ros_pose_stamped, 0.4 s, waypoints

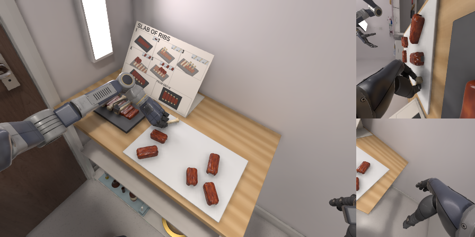R 445 -390 262, 0 0 -100, 100 0 0, 96, tips 15 -12 123, 21 106 124, 4 106 125, -13 107 122, -28 104 102. L 608 156 24, 58 -37 -73, 51 86 -3, 0, tips 15 -35 124, 16 -56 125, 7 -44 67, -9 -40 59, -21 -39 53. Base. Camera 155 -128 669, 59 29 -75, 56 -82 12
right_pose: {position: {x: 0.4454, y: -0.3900, z: 0.2616}, orientation: {x: -0.707, y: -0.707, z: 0.000, w: 0.002}}
right_gripper: {position: 0.0960}
right_thumb: {thumb_x: 0.0149, thumb_y: -0.0120, thumb_z: 0.1231}
right_index: {index_x: 0.0211, index_y: 0.1056, index_z: 0.1242}
right_middle: {middle_x: 0.0040, middle_y: 0.1063, middle_z: 0.1253}
right_ring: {ring_x: -0.0125, ring_y: 0.1067, ring_z: 0.1216}
right_little: {little_x: -0.0281, little_y: 0.1044, little_z: 0.1022}
left_pose: {position: {x: 0.6080, y: 0.1563, z: 0.0235}, orientation: {x: 0.238, y: 0.899, z: -0.111, w: 0.350}}
left_gripper: {position: 0.0001}
left_thumb: {thumb_x: 0.0149, thumb_y: -0.0349, thumb_z: 0.1237}
left_index: {index_x: 0.0162, index_y: -0.0559, index_z: 0.1254}
left_middle: {middle_x: 0.0066, middle_y: -0.0441, middle_z: 0.0668}
left_ring: {ring_x: -0.0094, ring_y: -0.0397, ring_z: 0.0591}
left_little: {little_x: -0.0209, little_y: -0.0394, little_z: 0.0534}
base: {forward: 0.0000, left: 0.0000, turn_left: 0.000}

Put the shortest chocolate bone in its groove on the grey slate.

right_pose: {position: {x: 0.4454, y: -0.3900, z: 0.2615}, orientation: {x: -0.707, y: -0.707, z: 0.000, w: 0.002}}
left_pose: {position: {x: 0.6015, y: 0.1695, z: 0.0674}, orientation: {x: 0.222, y: 0.905, z: -0.104, w: 0.348}}
left_gripper: {position: 0.0000}
left_thumb: {thumb_x: 0.0169, thumb_y: -0.0536, thumb_z: 0.1164}
left_index: {index_x: 0.0192, index_y: -0.0368, index_z: 0.1173}
left_middle: {middle_x: 0.0066, middle_y: -0.0451, middle_z: 0.0631}
left_ring: {ring_x: -0.0104, ring_y: -0.0415, ring_z: 0.0564}
left_little: {little_x: -0.0209, little_y: -0.0404, little_z: 0.0520}
base: {forward: 0.0000, left: 0.0002, turn_left: 0.000}
